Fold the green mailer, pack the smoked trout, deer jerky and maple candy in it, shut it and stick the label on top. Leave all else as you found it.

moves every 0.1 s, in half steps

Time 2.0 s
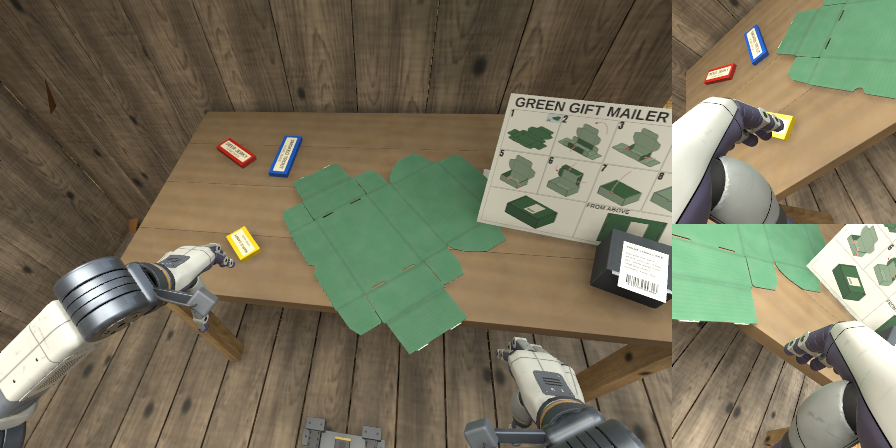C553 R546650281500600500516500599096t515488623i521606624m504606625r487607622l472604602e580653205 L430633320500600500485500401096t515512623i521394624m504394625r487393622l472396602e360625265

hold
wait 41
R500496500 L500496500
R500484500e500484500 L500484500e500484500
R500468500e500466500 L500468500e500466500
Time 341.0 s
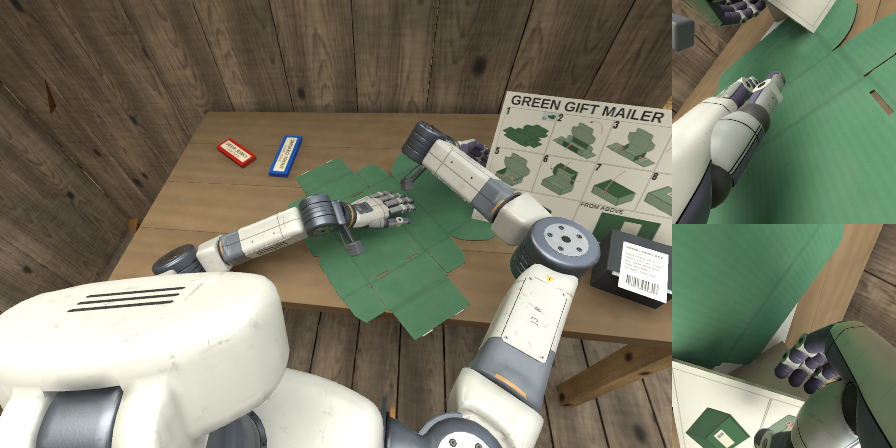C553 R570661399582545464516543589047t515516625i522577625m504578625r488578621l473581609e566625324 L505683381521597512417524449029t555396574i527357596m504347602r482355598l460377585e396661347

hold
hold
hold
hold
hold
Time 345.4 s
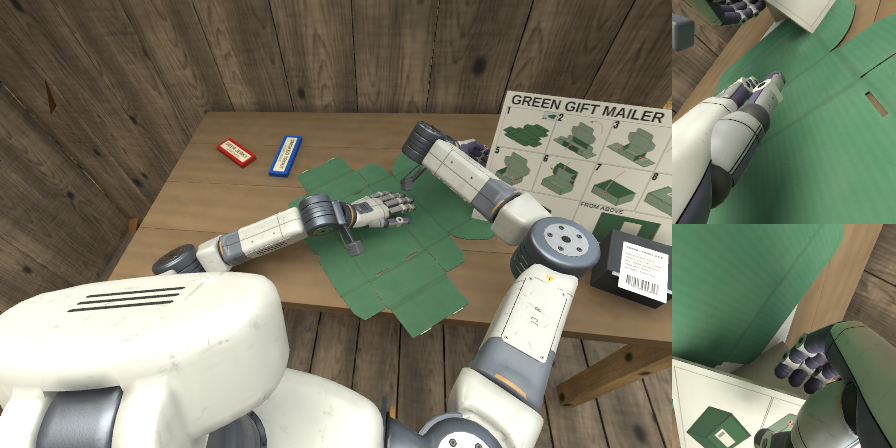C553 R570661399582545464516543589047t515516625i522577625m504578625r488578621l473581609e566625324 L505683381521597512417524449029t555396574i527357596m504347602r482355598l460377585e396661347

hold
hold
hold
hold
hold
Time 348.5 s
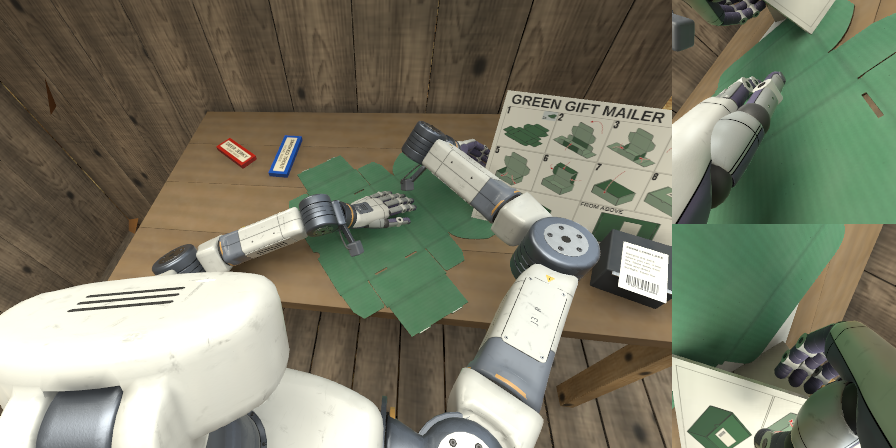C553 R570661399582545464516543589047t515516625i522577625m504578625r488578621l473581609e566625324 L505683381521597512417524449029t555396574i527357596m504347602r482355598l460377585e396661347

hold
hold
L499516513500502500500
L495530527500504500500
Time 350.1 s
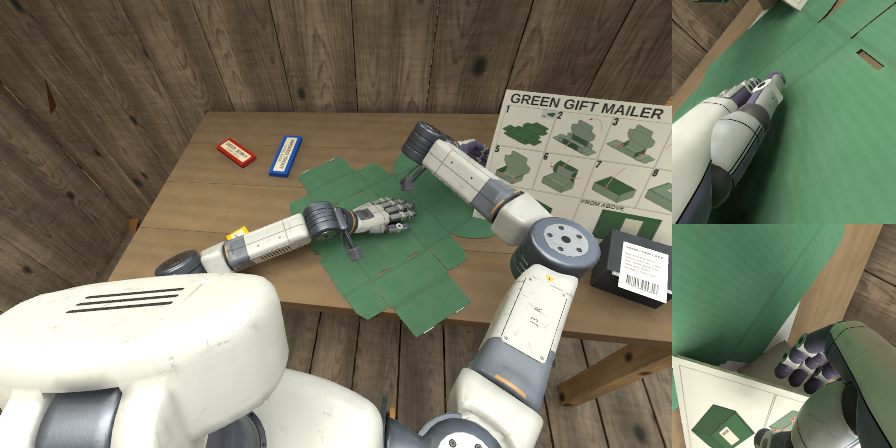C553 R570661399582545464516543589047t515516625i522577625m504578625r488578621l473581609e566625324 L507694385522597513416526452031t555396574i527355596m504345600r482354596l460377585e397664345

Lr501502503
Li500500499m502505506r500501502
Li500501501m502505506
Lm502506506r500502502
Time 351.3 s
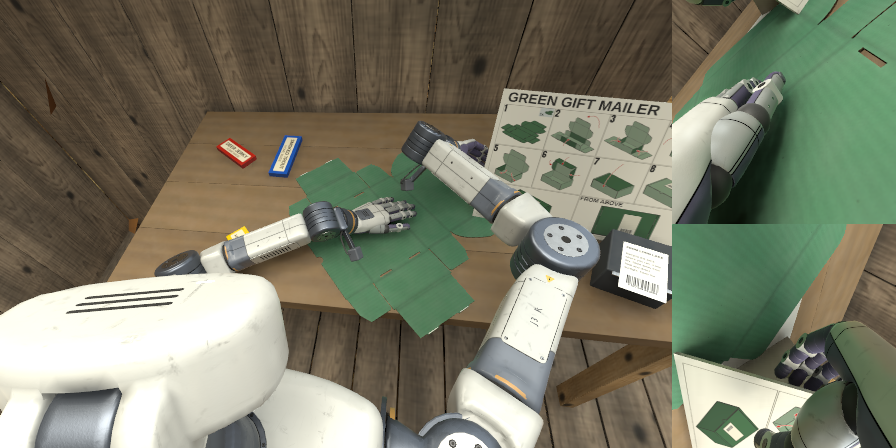C553 R570661399582545464516543589047t515516625i522577625m504578625r488578621l473581609e566625324 L507694385523596513416526453029t555396574i527357597m505346601r482356599l460377585e396664345

Lr499499496
Lm501505506r499499495
Lr500501499
Lr501501501
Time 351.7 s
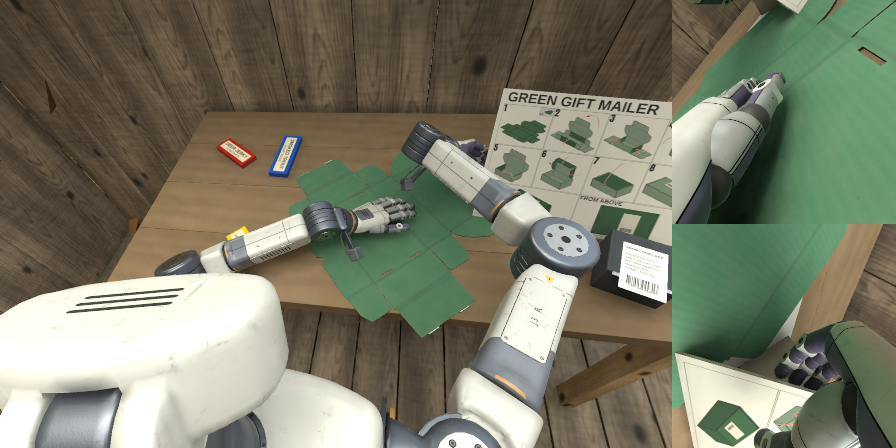C553 R570661399582545464516543589047t515516625i522577625m504578625r488578621l473581609e566625324 L507694385523596513416526453030t555396574i527357597m505346601r482355596l460377585e396664345

hold
Lr500501503
Lr500501502
Lm500506507r500500501
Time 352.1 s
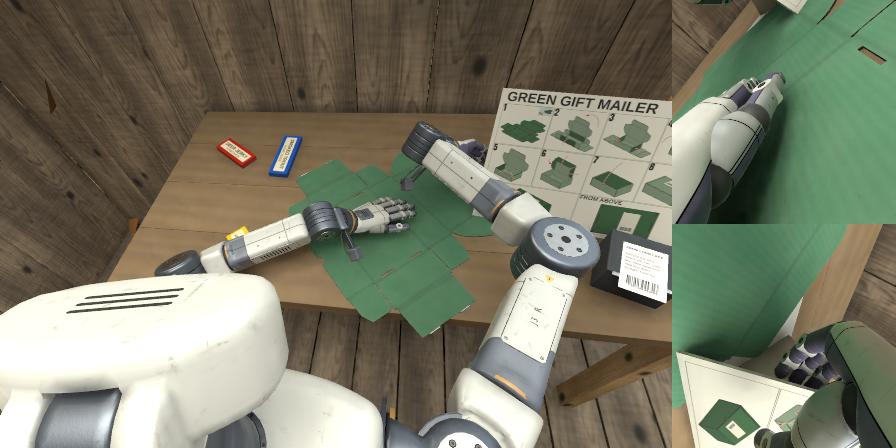C553 R570661399582545464516543589047t515516625i522577625m504578625r488578621l473581609e566625324 L507694385523596513416526453030t555396574i527357597m505346601r482356598l460377585e396664345

Lr500499500
Lm500506506r500500501
Lm501507507r500501500
Lm501507507r500499499
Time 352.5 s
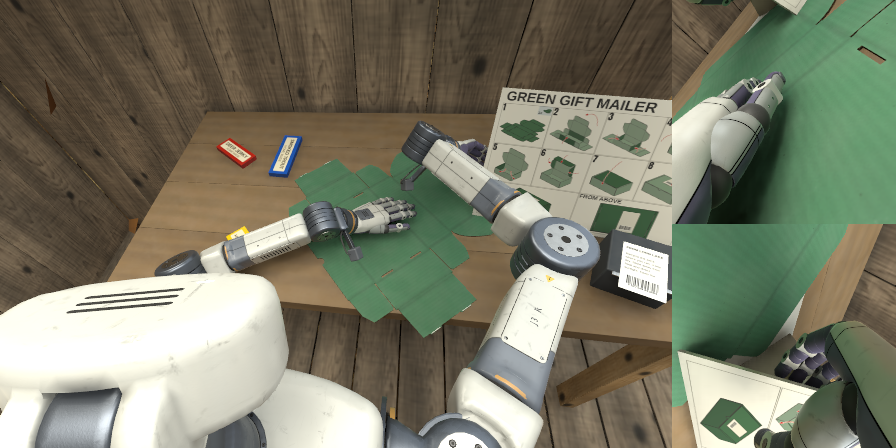C553 R570661399582545464516543589047t515516625i522577625m504578625r488578621l473581609e566625324 L507694385523596513416526453030t555396574i527357597m504346601r482355598l460377585e396664345

hold
Lr500501500
hold
hold
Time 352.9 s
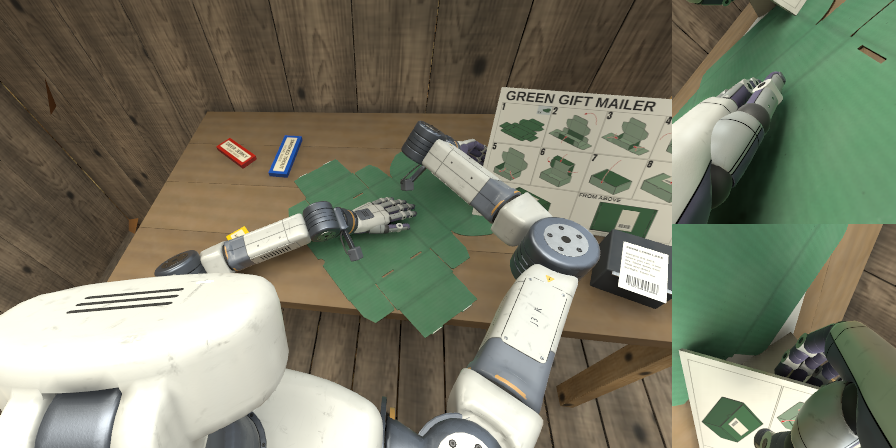C553 R570661399582545464516543589047t515516625i522577625m504578625r488578621l473581609e566625324 L507694385523596513416526453030t555396574i527357597m504346601r482356597l460377585e396664345

hold
Lr500500501
Lm501507508
hold
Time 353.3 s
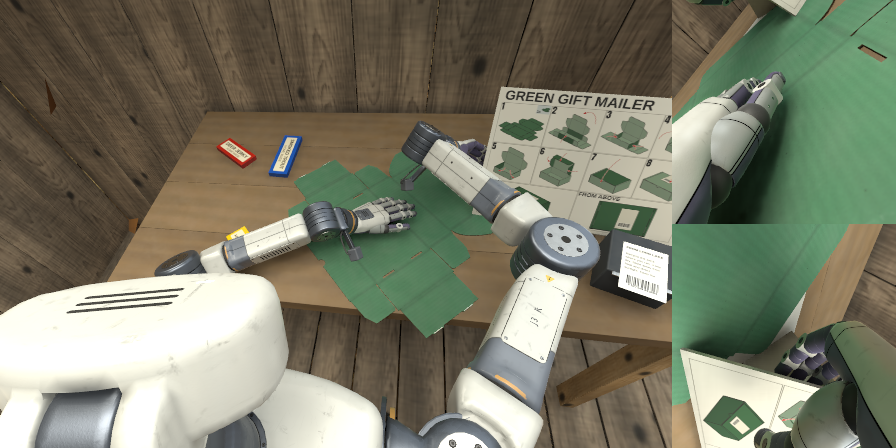C553 R570661399582545464516543589047t515516625i522577625m504578625r488578621l473581609e566625324 L507694385523596513416526453030t555396574i527357597m504346601r482355597l460377585e396664345

hold
Lm501507507
hold
hold
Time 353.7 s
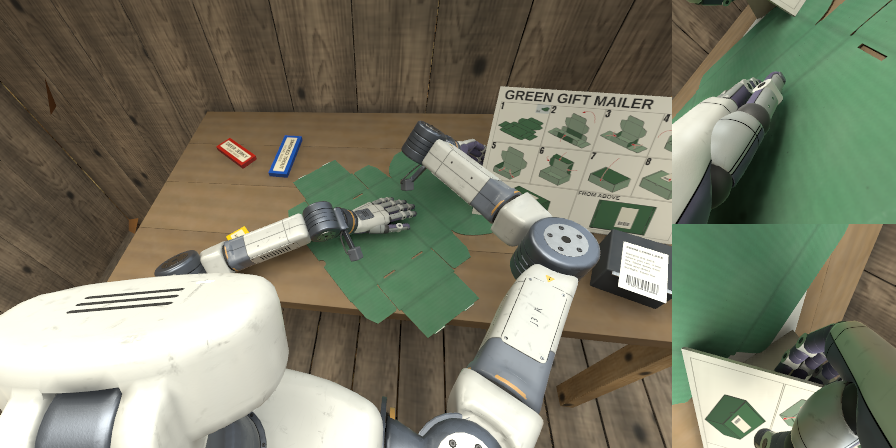C553 R570661399582545464516543589047t515516625i522577625m504578625r488578621l473581609e566625324 L507694385523596513416526453030t555396574i527357597m504346601r482355598l460377585e396664345

Lm501507507
hold
hold
Lm501507508
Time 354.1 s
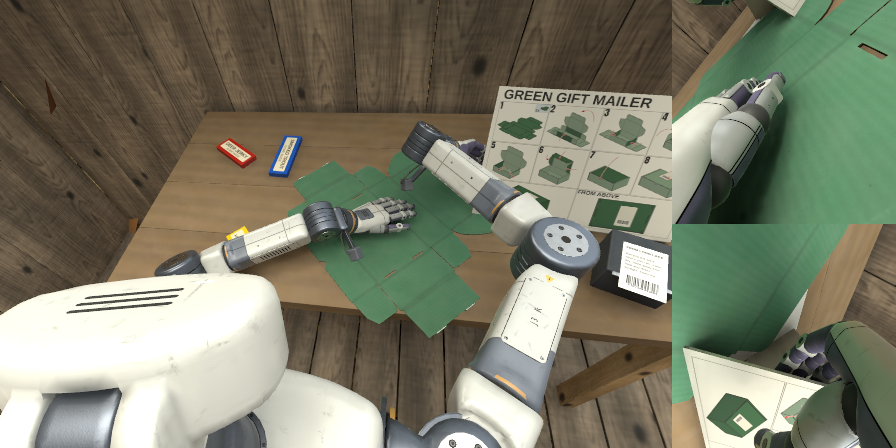C553 R570661399582545464516543589047t515516625i522577625m504578625r488578621l473581609e566625324 L507694385523596513416526453029t555396574i527357597m504347602r482355598l460377585e396664345

hold
hold
Lm501508508
hold
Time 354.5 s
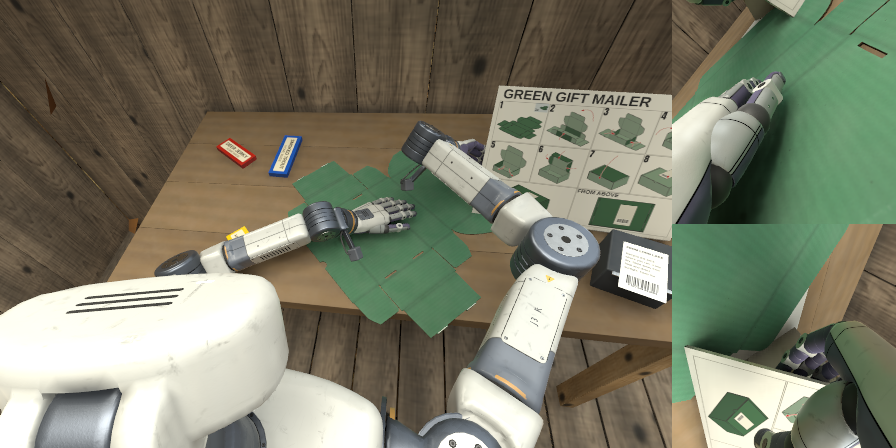C553 R570661399582545464516543589047t515516625i522577625m504578625r488578621l473581609e566625324 L507694385523596513416526453029t555396574i527357597m504346602r482355598l460377585e396664345

hold
hold
hold
hold
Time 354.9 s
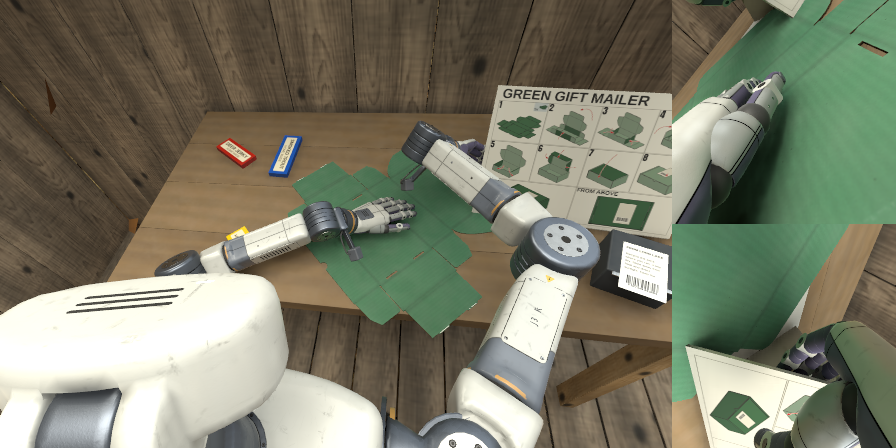C553 R570661399582545464516543589047t515516625i522577625m504578625r488578621l473581609e566625324 L507694385523596513416526453029t555396574i527357597m504347602r482355598l460377585e396664345

hold
hold
hold
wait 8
Lm500507508
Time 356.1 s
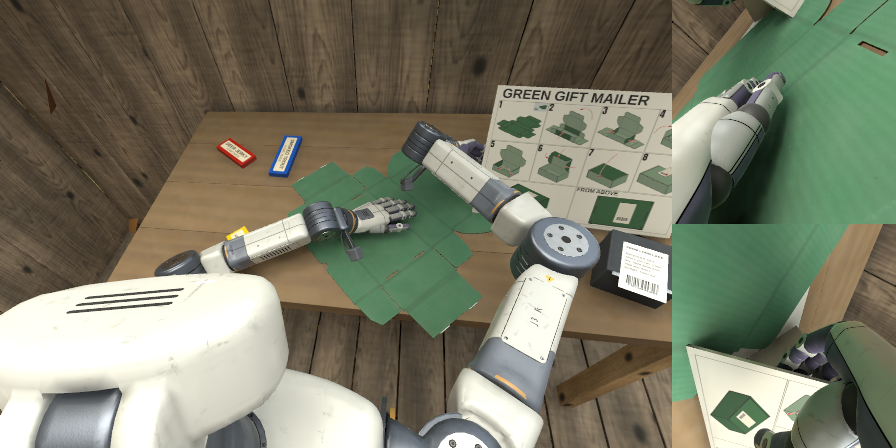C553 R570661399582545464516543589047t515516625i522577625m504578625r488578621l473581609e566625324 L507694385523596513416527453029t555396574i527357597m504346602r482355598l460377585e396664345

hold
hold
Lm500507507
Lm500508508
Lm500507507
Lm501508508
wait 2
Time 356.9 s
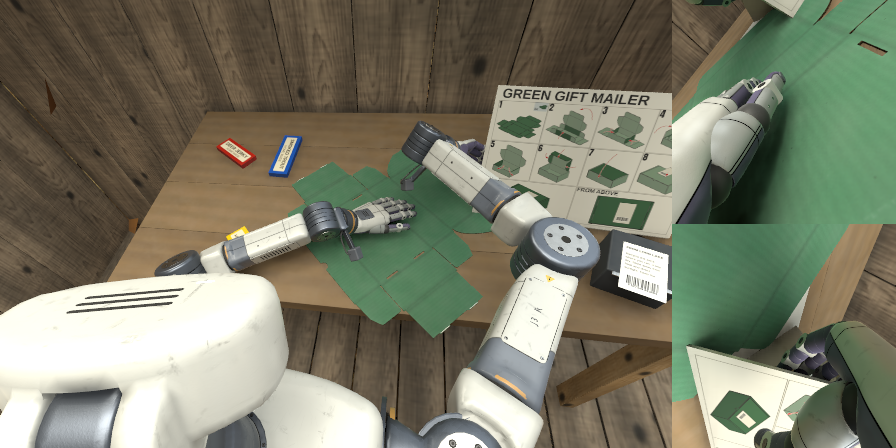C553 R570661399582545464516543589047t515516625i522577625m504578625r488578621l473581609e566625324 L507694385523596513416527453029t555396574i527357597m504347602r482355598l460377585e396664345

hold
hold
hold
hold
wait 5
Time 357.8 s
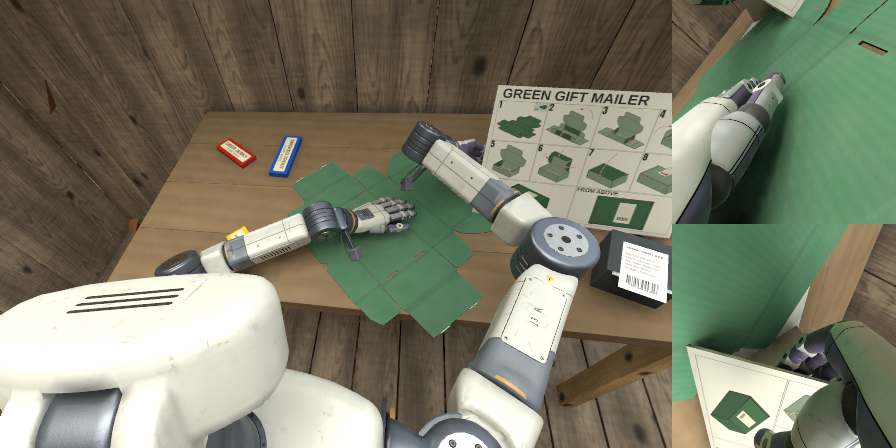C553 R570661399582545464516543589047t515516625i522577625m504578625r488578621l473581609e566625324 L507693385523596513416527453029t555396574i527357597m505347602r482355598l460377585e396664345

Lm500508508
hold
hold
hold
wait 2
